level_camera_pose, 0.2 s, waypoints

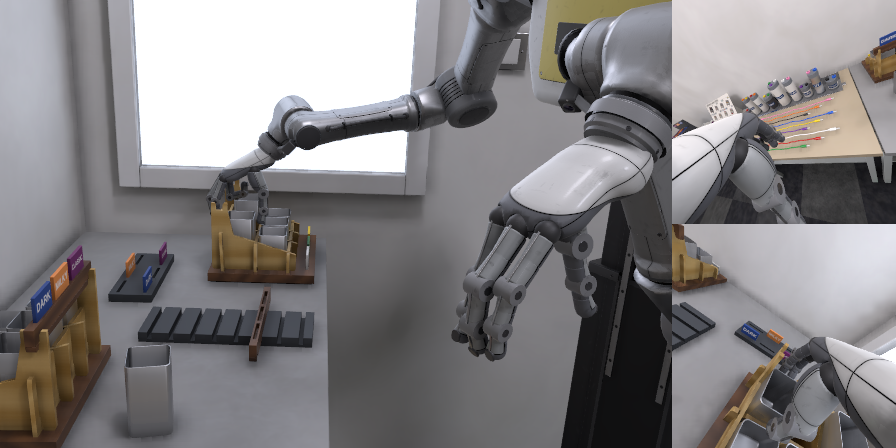R -181 438 1348, 0 100 -4, -100 0 0, 66, tips 12 10 134, 26 91 136, 7 91 136, -11 45 65. L 164 237 506, 0 100 0, 85 0 53, 104, tips 9 10 133, 25 -112 135, 6 -113 135, -11 -113 131. Base. Camera 560, 1 31 95, 100 -4 0
R455609587500600496400500500066t500500500i500500500m500500500r500500500 L541559376500600500585500553104t500500500i500500500m500500500r500500500 B500500500

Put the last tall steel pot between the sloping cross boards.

R455607587t500501500i499500500r500499505
